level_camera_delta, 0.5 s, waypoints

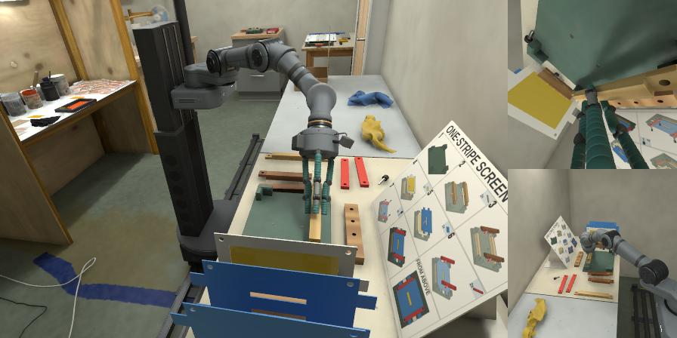R 122 490 598, -13 74 -66, 15 67 73, 30. Base. Camera 572, -4 52 85, 100 7 0

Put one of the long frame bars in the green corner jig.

R501516502501501499490
